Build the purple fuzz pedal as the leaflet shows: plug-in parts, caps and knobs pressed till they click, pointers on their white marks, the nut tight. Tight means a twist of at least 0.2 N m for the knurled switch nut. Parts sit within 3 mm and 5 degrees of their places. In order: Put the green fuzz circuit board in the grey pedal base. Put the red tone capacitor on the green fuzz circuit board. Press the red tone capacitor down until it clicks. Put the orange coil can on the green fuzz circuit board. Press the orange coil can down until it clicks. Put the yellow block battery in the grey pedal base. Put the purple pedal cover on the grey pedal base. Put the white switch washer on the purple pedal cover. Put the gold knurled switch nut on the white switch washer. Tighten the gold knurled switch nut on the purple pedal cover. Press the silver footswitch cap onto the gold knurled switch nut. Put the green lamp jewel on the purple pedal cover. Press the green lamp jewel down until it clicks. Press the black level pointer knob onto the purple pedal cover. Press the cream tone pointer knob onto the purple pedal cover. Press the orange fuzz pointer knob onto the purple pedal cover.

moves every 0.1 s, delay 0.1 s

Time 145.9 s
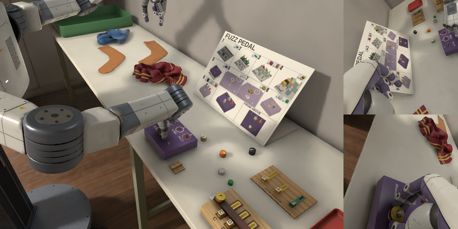C537 R492642416500600499495501600018t515530624i524564625m506563625r490540558l479540553e446574332 L482576508500600500422500562038t515489624i515417626m507456574r490460566l479461560e402570554

R499499500501539500500r500501499l500501499e494467488
R500500501500535500500
R499500501500531499500
R499499500500528500500r500502499l500501499e500473506
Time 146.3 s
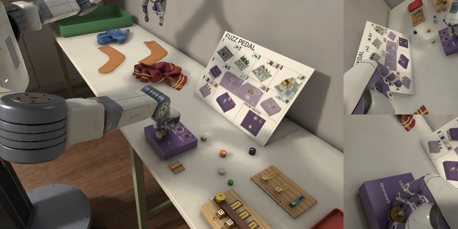C537 R492642416500600500544500590018t515530624i524564625m506563625r490541557l478541552e444561330 L482575508500600500422500562038t515489624i515417626m507456574r490460566l479461560e402569554

R499500500500527500500e500483505
R499500501500529500500
R499500501499532500500
R500500501499535500500
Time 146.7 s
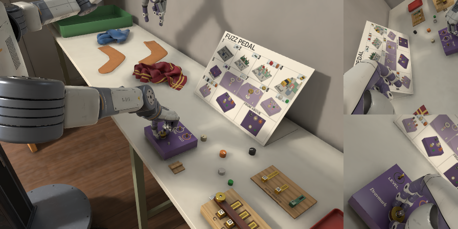C537 R492642416499600500575501566019t515530624i524564625m506563625r490542556l478542551e444557331 L483576508500600500422500562038t515489624i515417626m507456574r490460566l479461560e402570554

R500499501500539500500
R500500501500546499500e511511521
R500500501499553499500
R501499501499555499500e516506540
